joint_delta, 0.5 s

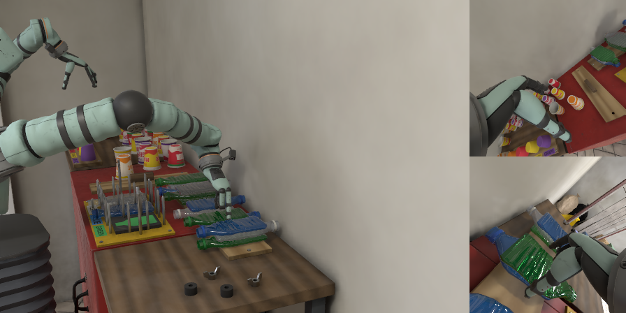R joints 111 56 -118 75 -121 111 -78, 569 -360 50, 0 0 -100, -23 -97 0, 59, tips 12 -9 104, 13 88 104, 5 37 63. L joints 116 93 -56 120 141 -118 98, 398 249 341, 0 0 -100, -100 0 0, 81, tips 13 10 103, 18 -89 104, 3 -90 105. Torso joints 221. Base. Camera -54 -1397 506, 52 82 -25, 84 -54 -2

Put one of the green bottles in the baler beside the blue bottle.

R487496503496500491511499t500503500i500499500m500500499 B500500500
